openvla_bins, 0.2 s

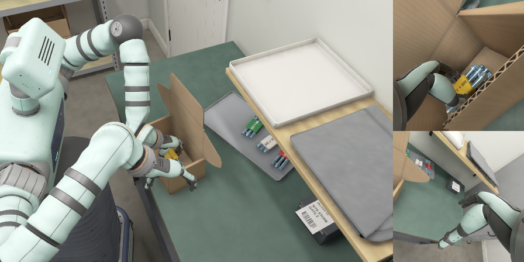R -61 123 829, -1 64 77, 100 -4 5, 81, tips 13 -10 103, 18 89 104, 3 90 105. L -85 82 1206, -6 58 81, -85 40 -34, 36, tips 13 -14 105, 18 -63 105, 4 -63 105. Base. Camera 1856, 1 -64 -77

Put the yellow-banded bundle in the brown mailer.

128 128 128 128 128 128 255 128 128 128 128 128 128 128 128 128 128 128 127 128 128 128 75 125 156 138 128 110 133 128 117 131 128 128 128
